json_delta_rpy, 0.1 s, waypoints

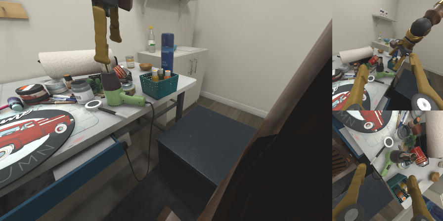R 460 -209 218, 40 1 -92, 66 -70 28, 100. L 407 -18 323, 48 -87 -8, -79 -48 38, 100. Camera 145 -65 253, 53 -61 -59, -75 -67 1

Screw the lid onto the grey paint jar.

{"right": {"position": {"x": -2.7, "y": 6.3, "z": 1.6}, "rotation": {"roll": -0.2, "pitch": 0.5, "yaw": -0.1}}, "left": {"position": {"x": 0.1, "y": 0.1, "z": -0.1}, "rotation": {"roll": 0.0, "pitch": -0.1, "yaw": 0.0}}}
